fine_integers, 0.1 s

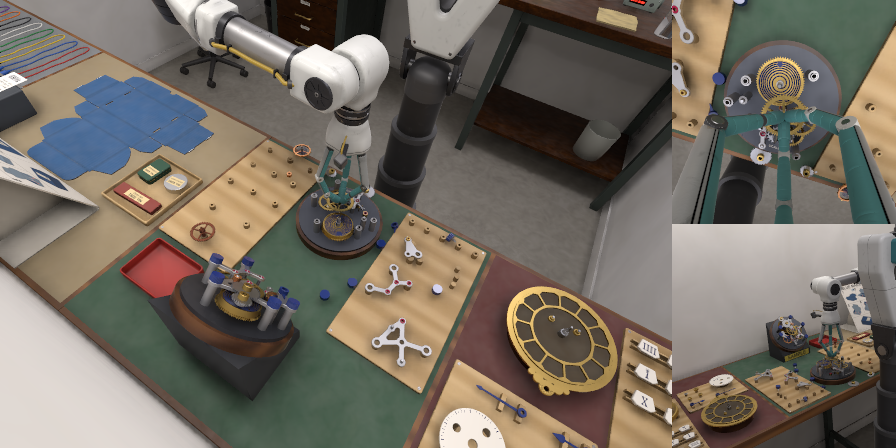R 343 -37 955, 3 2 -100, -20 -98 -2, 0, tips 0 -6 199, 5 3 199, -5 3 199. Camera 827 175 1547, -56 -25 -79, -50 86 8
34257,-3747,95517,-31054,3219,-385,0,0,-558,19899,545,311,19950,-541,317,19937

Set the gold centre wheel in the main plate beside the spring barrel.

33850,-3642,94117,-31182,3739,3,0,0,251,19623,-563,-342,19465,590,-349,19454
